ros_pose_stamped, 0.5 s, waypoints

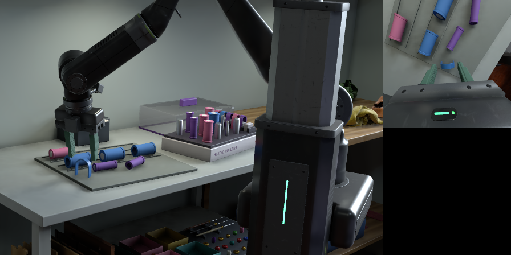R -103 546 67, 21 1 -98, 7 -100 0, 52. Base. Camera -1404 -274 514, 90 37 -23, 39 -92 6
pose: {position: {x: -0.1032, y: 0.5461, z: 0.0672}, orientation: {x: -0.994, y: -0.036, z: -0.105, w: 0.003}}
gripper: {position: 0.0521}
base: {forward: 0.0000, left: 0.0000, turn_left: 0.000}

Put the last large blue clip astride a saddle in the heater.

pose: {position: {x: -0.1034, y: 0.5454, z: 0.0374}, orientation: {x: -0.994, y: -0.037, z: -0.105, w: 0.003}}
base: {forward: -0.0003, left: -0.0001, turn_left: 0.000}
